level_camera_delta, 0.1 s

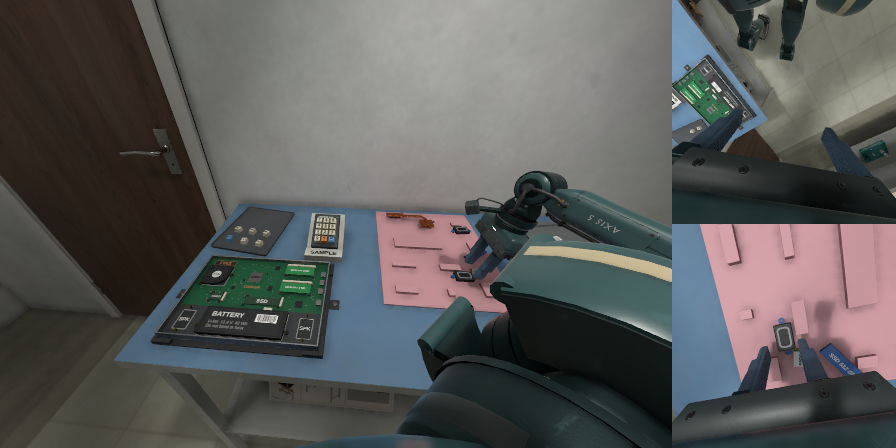R 326 406 398, -24 97 0, 5 1 100, 39. L -305 54 31, 0 100 0, -77 0 -64, 110. Base. Head -40 36. Camera 453, 0 58 81, 100 0 0

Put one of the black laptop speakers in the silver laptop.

R503511500500500499500 L500500500
